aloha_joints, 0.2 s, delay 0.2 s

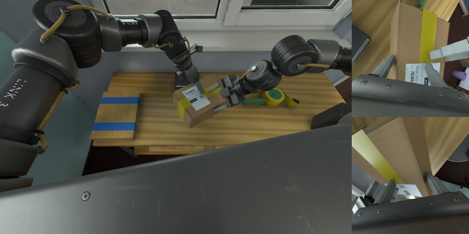R joints 82 64 -92 138 -55 -15 53, 407 -238 210, 26 45 -85, -92 -16 -36, 77. L joints 95 -13 -111 64 -44 32 -76, 493 -187 211, -25 -45 -85, -92 -16 36, 78. Torso joints 796. Base. Camera 113 -13 692, 45 -9 -89, -19 -98 0
[1.653, -0.229, -1.945, 1.116, -0.764, 0.564, -1.325, 0.71, 1.430, 1.121, -1.609, 2.413, -0.956, -0.263, 0.920, 0.70, 0.796, 0.000, 0.000, 0.000]

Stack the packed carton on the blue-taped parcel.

[1.641, -0.062, -1.890, 1.327, -0.768, 0.438, -1.244, 0.70, 1.427, 0.988, -1.593, 2.366, -0.960, -0.268, 0.910, 0.69, 0.796, 0.000, 0.000, 0.000]
